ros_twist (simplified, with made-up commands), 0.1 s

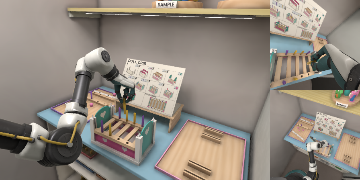R 489 -508 264, 3 -1 -100, 55 -84 3, 3, tips 15 35 125, 23 50 126, 6 55 125, -10 41 60, -21 40 55. Base. Camera -165 -624 601, 91 10 -40, 12 -99 3

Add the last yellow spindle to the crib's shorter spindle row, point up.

twist: {linear: {x: 0.000, y: 0.000, z: 0.000}, angular: {x: 0.00, y: 0.00, z: 0.00}}
gripper: {position: 0.000}
thumb: {thumb_x: 0.000, thumb_y: 0.000, thumb_z: 0.000}
index: {index_x: 0.000, index_y: 0.000, index_z: 0.000}
middle: {middle_x: 0.000, middle_y: 0.000, middle_z: 0.000}
ring: {ring_x: 0.000, ring_y: 0.000, ring_z: 0.000}
little: {little_x: 0.000, little_y: 0.000, little_z: 0.000}
cmd_vel: {linear: {x: -0.004, y: 0.005}, angular: {z: -0.02}}
